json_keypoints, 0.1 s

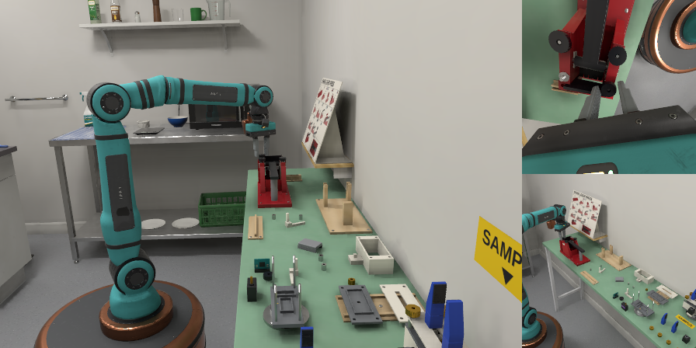R 480 345 145, 1 0 -100, -80 -59 -1, 32. Camera 761 -1204 490, -17 95 -26, 98 17 -3
{"arm": {"points": [479.5, 344.4, 264.5, 501.3, 360.0, 144.7, 459.6, 329.1, 144.4]}}

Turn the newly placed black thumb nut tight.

{"arm": {"points": [480.7, 345.2, 265.2, 488.8, 369.4, 145.1, 473.2, 320.0, 145.3]}}
